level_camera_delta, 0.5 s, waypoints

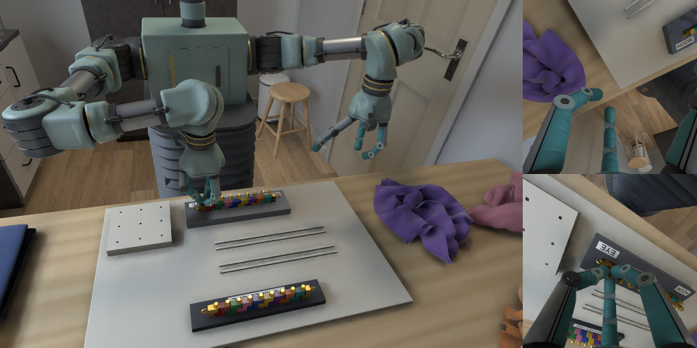R -101 514 558, 0 100 0, 97 0 25, 6, tips 0 -10 147, 9 5 147, -11 6 147. L 256 422 650, 0 100 0, -97 0 -25, 86, tips 0 111 126, 18 -10 146, -18 -10 147. Base. Camera 584, 4 62 79, 100 -6 0

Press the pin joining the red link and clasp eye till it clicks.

R500501500500500500509t500496500i504503500m497501500 L500500500500500500501t500501499i501500500m499500501 B500500500
